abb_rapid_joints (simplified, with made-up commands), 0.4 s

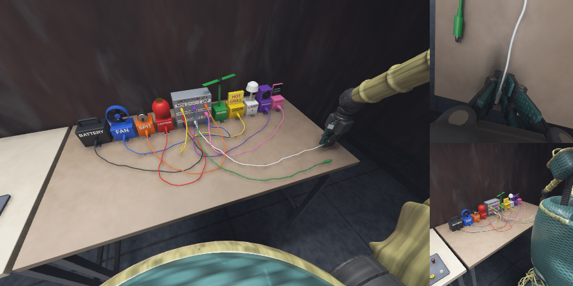R joints 153 43 -22 103 -42 -39 77, 587 -673 19, 0 -4 -100, 100 9 0, 11. Torso joints 558. Base. Head -13 44. Camera 130 -18 590, 70 -16 -70, -22 -98 0
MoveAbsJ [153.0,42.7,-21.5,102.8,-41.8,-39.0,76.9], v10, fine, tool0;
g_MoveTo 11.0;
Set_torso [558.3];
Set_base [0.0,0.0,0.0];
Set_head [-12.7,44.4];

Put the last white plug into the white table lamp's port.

MoveAbsJ [154.7,42.3,-20.7,102.9,-42.1,-41.1,73.3], v60, fine, tool0;
g_MoveTo 0.0;
